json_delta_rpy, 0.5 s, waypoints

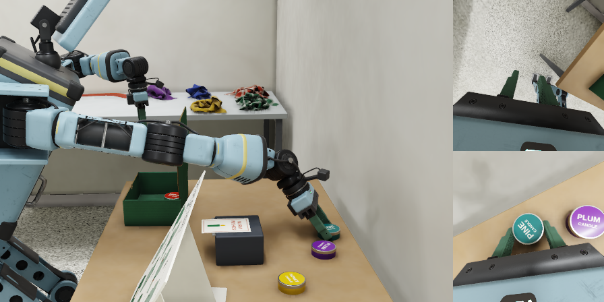R 777 -442 18, 51 -31 -80, -51 -86 1, 58. L 430 321 162, 7 0 -100, -1 -100 0, 40. Base. Camera 162 -1507 582, 30 91 -28, 95 -31 -1

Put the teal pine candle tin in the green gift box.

{"right": {"position": {"x": -0.2, "y": -0.1, "z": 22.5}, "grip": 0.43}, "left": {"position": {"x": -0.1, "y": -0.1, "z": 0.0}}, "base": {"forward": -0.1, "left": 0.0, "turn_left": 0.0}}
